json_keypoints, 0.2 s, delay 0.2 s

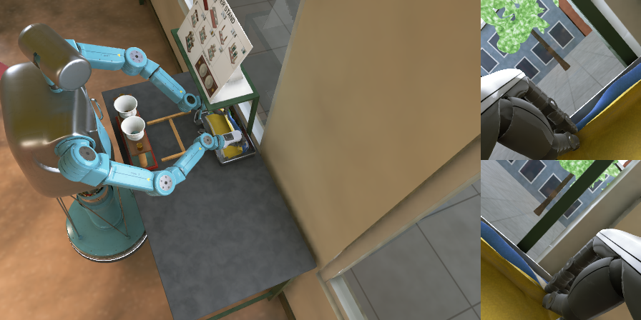R 689 -128 56, 48 0 -88, 88 0 48, 0, tips 16 34 123, 21 46 124, 5 44 124. L 690 59 56, 47 0 -88, -88 -1 -47, 0, tips 15 -33 124, 21 -46 124, 7 -45 124. Base. Camera 196 -925 1500, 27 43 -86, 92 -38 10
{"right": {"points": [631.5, -128.4, 161.1, 680.1, -127.9, 50.9, 697.6, -127.8, 60.5], "thumb": [15.8, 34.1, 123.3], "index": [20.8, 46.5, 124.4], "middle": [4.9, 44.3, 123.9]}, "left": {"points": [633.8, 58.7, 161.8, 681.2, 59.1, 51.1, 698.9, 59.2, 60.5], "thumb": [15.3, -33.4, 124.1], "index": [20.9, -45.9, 124.1], "middle": [7.1, -44.8, 124.2]}, "base": [0.0, 0.0, 0.000]}

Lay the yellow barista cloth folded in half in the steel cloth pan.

{"right": {"points": [635.3, -128.0, 159.0, 683.8, -127.6, 48.8, 701.4, -127.5, 58.3], "thumb": [18.7, 59.3, 113.1], "index": [18.5, 28.0, 115.2], "middle": [5.0, 37.0, 119.4]}, "left": {"points": [635.0, 58.8, 160.0, 682.7, 59.2, 49.4, 700.3, 59.3, 58.8], "thumb": [18.3, -62.8, 111.9], "index": [17.8, -28.6, 115.3], "middle": [4.6, -38.0, 119.5]}}
